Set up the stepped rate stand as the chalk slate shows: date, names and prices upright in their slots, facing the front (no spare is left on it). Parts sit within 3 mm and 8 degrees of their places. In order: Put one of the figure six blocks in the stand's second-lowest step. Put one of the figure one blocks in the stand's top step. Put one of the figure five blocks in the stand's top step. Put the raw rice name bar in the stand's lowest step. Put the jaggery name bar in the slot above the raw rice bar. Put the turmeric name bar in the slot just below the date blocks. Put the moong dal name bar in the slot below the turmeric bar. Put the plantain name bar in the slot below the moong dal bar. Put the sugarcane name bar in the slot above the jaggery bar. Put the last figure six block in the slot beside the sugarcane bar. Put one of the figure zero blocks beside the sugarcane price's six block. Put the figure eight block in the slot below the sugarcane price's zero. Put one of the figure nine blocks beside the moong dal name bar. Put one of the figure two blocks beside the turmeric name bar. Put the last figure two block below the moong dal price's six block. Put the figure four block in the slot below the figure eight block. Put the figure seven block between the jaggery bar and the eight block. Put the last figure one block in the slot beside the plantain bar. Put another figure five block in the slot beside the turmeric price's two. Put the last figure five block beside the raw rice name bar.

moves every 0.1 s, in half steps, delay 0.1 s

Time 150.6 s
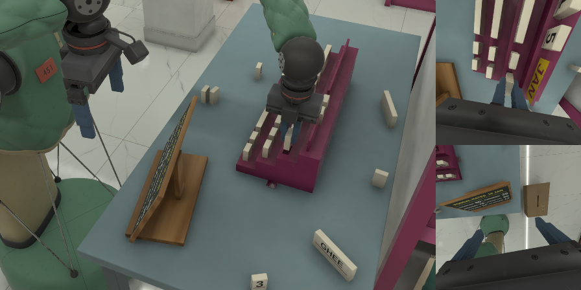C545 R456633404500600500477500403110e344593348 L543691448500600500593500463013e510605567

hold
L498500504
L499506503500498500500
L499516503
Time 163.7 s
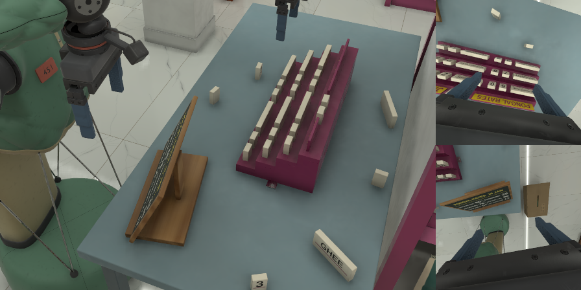C545 R455633404500600500477500403110e343594347 L546663521500600500537500593110e506633639

hold
hold
hold
hold
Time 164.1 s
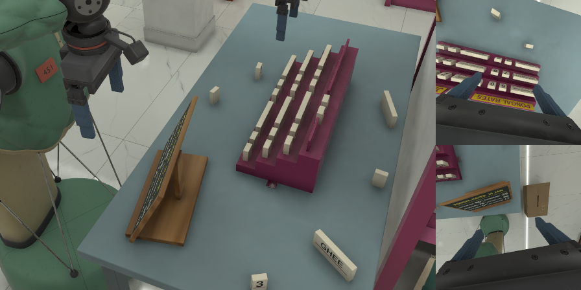C545 R456633404500600500477500403110e343594347 L547663521500600500537500593110e506633639

done
